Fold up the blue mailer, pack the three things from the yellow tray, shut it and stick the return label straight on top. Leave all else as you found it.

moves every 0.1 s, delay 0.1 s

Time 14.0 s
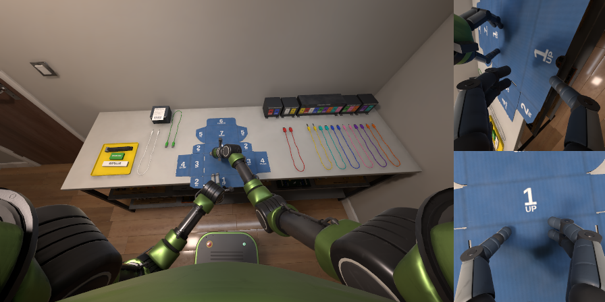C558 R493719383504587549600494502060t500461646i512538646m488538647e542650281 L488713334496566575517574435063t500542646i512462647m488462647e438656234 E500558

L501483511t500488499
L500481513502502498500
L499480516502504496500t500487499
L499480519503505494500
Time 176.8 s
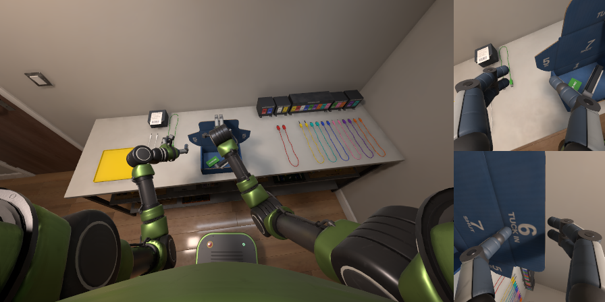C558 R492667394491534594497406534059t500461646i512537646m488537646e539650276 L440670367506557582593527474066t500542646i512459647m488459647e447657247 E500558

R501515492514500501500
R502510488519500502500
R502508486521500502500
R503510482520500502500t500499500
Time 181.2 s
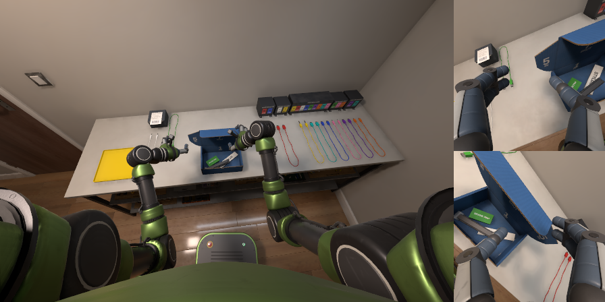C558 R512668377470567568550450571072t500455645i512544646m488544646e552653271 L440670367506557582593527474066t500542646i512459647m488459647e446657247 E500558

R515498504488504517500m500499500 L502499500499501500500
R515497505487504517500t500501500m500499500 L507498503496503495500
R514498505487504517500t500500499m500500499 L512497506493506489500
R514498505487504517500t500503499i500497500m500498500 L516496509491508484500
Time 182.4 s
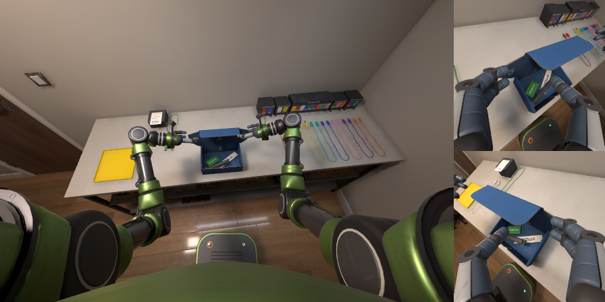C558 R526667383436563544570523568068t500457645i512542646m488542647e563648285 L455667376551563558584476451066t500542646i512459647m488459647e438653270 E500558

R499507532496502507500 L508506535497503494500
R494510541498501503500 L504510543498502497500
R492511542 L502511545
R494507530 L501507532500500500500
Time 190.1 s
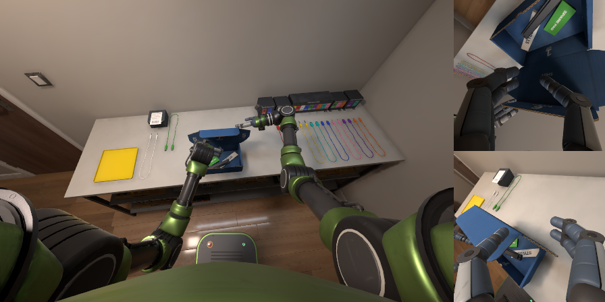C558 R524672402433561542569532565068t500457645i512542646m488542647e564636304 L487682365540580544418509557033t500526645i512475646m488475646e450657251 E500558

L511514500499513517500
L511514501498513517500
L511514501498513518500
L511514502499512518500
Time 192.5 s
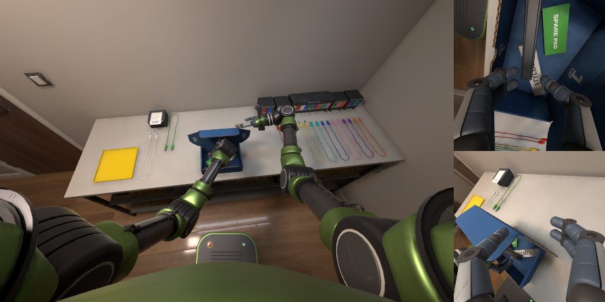C558 R524672402433561542569532565068t500457645i512542646m488542647e564636304 L498714370506600504463498593033t500526645i512475646m488475646e462651274 E500558

hold
hold
L500511499495501498500
L501521500491502496500
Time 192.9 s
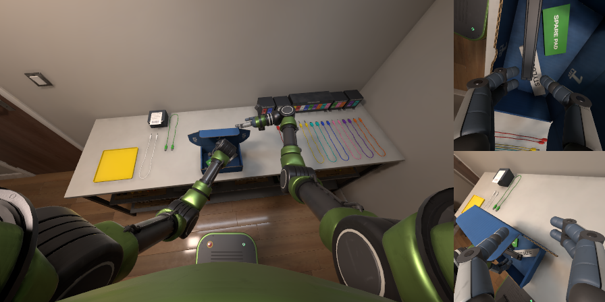C558 R524672402433561542569532565068t500457645i512542646m488542647e564636304 L498714370507600504463499593033t500526645i512475646m488475646e462651274 E500558

L501525500489502495500
L500522499491502496500
L499517498494501497500
L499514497495501498500
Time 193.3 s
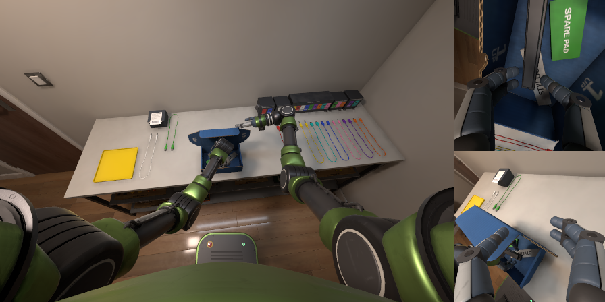C558 R524672402433561542569532565068t500457645i512542646m488542647e564636303 L498723370512599492465512593033t500526645i512475646m488475646e463648279 E500558

L500508498
hold
L499501499
Lt500497500i500504500m500504500
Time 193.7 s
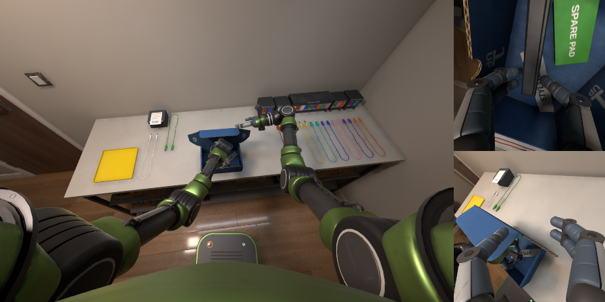C558 R524672402433561542569532565068t500457645i512542646m488542647e564636304 L498726369513598488466516593033t500526645i512475646m488475646e464647282 E500558

Lt500496500
Lt500496500i500504500m500504500
Lt500496500i500504500m500504500
Lt500496500i500504500m500504500
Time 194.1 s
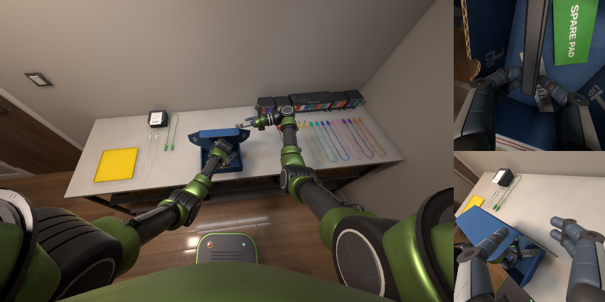C558 R524672402433561542569532565068t500457645i512542646m488542647e564636304 L498726369513598488466515593026t500522645i512479646m488479646e464647282 E500558

Lt500501500i500504500m500504500
Lt500498499i500502499m500502499
Lt500491497i500506498m500506498
Lt500484494i500510496m500509496
Lt500484494i500511496m500510496
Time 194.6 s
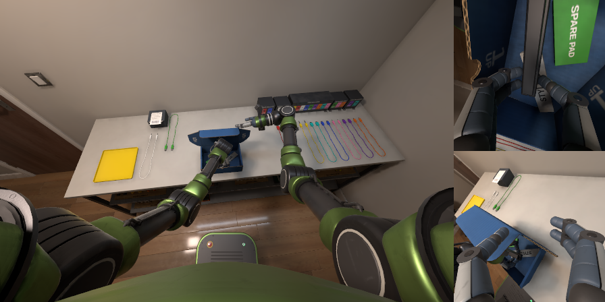C558 R524672402433561542569532565068t500457645i512542646m488542647e564636304 L498726369513598488466515593023t500521645i512481646m488482646e464647282 E500558

Lm500511496
Li500511496
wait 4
L500498499
L503496500500500501500
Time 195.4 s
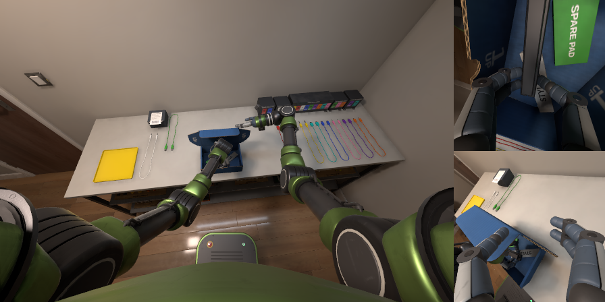C558 R524672402433561542569532565068t500457645i512542646m488542647e564636304 L498726369513598488466516593021t500520644i512482646m488482646e464647282 E500558

L506494502499500503500
L508494504498500508500
L509494505497500511500
L507496503498500510500
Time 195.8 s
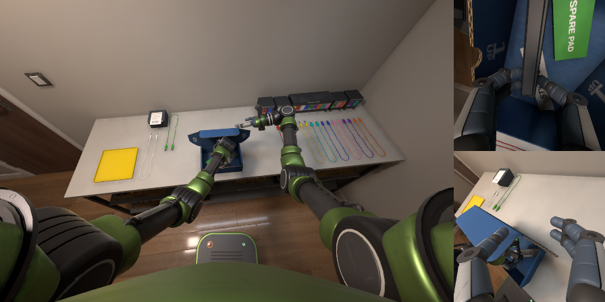C558 R524672402433561542569532565068t500457645i512542646m488542647e564636304 L501725371505599486465515592021t500520644i512482646m488482646e468644287 E500558

hold
L500498498
hold
hold
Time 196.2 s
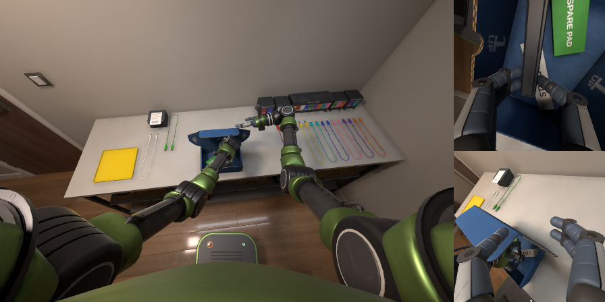C558 R524672401433561542569532565068t500457645i512542646m488542647e564636303 L501724371500599485464514592021t500520644i512482646m488482646e469643288 E500558

hold
hold
L505499505502505501500
L511499509504510502500
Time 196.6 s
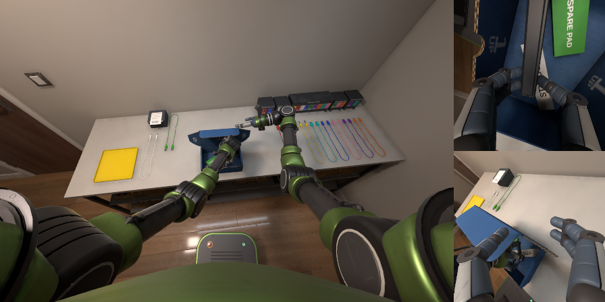C558 R524672402433561542569532565068t500457645i512542646m488542647e564636303 L501724371501599485464514592021t500520644i512482646m488482646e470643288 E500558

L513500511505513502500
L511502509505512502500
L507505506503508501500
L503507502502504500500t500489497i500509497m500508498
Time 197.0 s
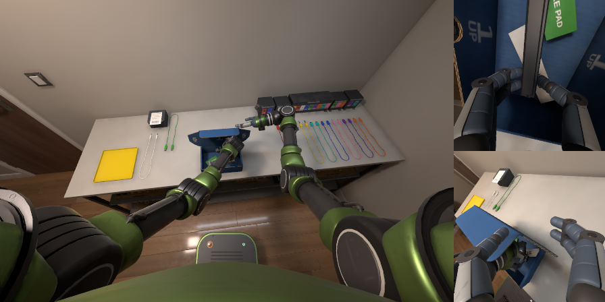C558 R524672401433561542569532565068t500457645i512542646m488542647e564636303 L506725375496600491478508597021t500520644i512482646m488482646e472641290 E500558

L500506500t500496499i500503499m500503499
Lt500501500i500499500m500499500
L499499499t500502500i500498500m500498500
Lt500503500i500497500m500497500
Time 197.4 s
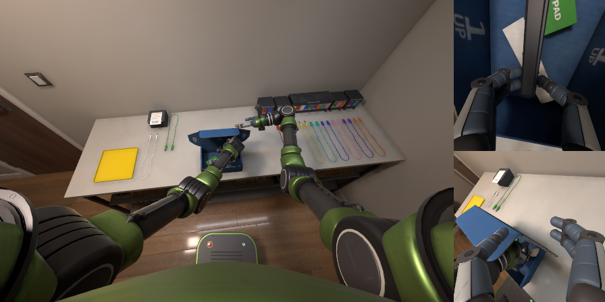C558 R524672402433561542569532565068t500457645i512542646m488542647e564636304 L506727376496600492480507598023t500521645i512480646m488480646e473640291 E500558

Lt500504500i500496500m500497500
Li500497500
Lt500503500
hold
Lt500502500
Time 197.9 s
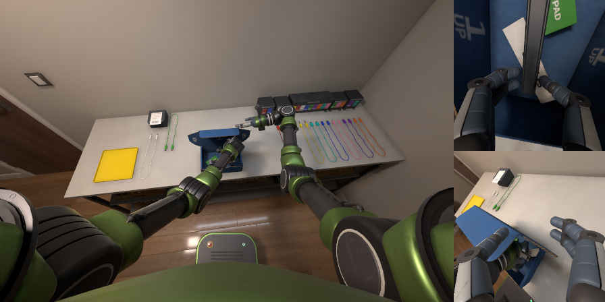C558 R524672402433561542569532565068t500457645i512542646m488542647e564636304 L506727376496600492480507598031t500526644i512477646m488477646e473640291 E500558

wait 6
L499499498
hold
Lt500499500
Lt500499500
hold
hold
L499488497506500501500
L499476495512500503500
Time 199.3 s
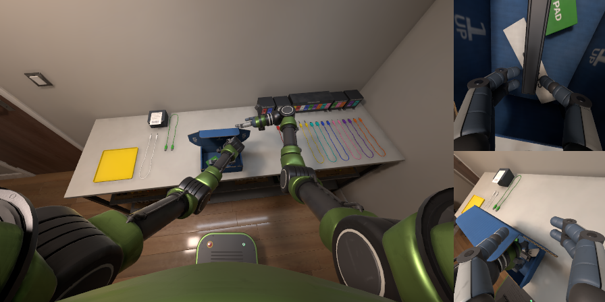C558 R524672402433561542569532565068t500457645i512542646m488542647e564636303 L506727376496600493480507598031t500525644i512477646m488477646e473640291 E500558

L499465489516499503500i500498500m500498500
L497459485517497502500t500500501i500499500
L490458483516494499500t500501501i500499500
L484460483515490496500
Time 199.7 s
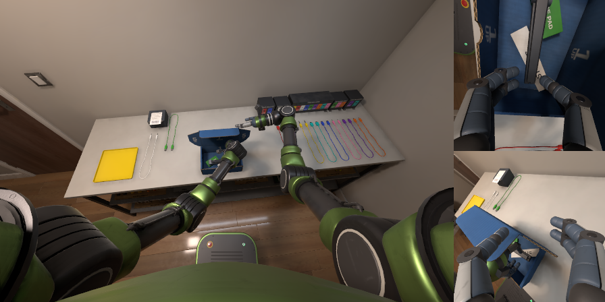C558 R524672401432561542569532565068t500457645i512542646m488542647e564636304 L506714373493599511478487597032t500525645i512476646m488476646e468648278 E500558

L478462484513487493500
L477464485511486491500
L480468488509486490500
L485473491506487488500
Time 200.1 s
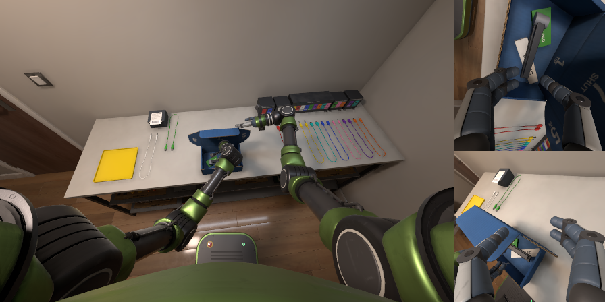C558 R524672402432561542569532565068t500457645i512542646m488542647e564636304 L499701368499597526462475589033t500526645i512475646m488475646e461654265 E500558

L488477494504488486500
L489481496503488484500
L488482497503487483500
L487484497502487482500
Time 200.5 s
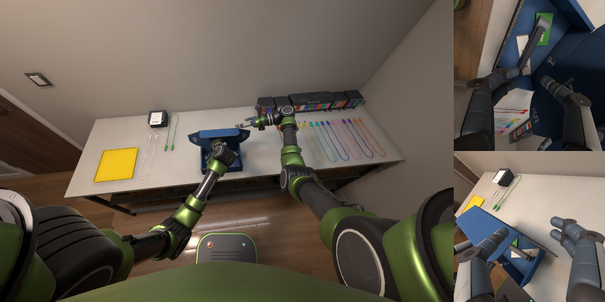C558 R524672402433561542569532565068t500457645i512542646m488542647e564636304 L494692366513593533442480579033t500526645i512475646m488475646e455656258 E500558

L488484496502487482500
L488484496501488482500
L488484497501488482500
L488485497501488482500
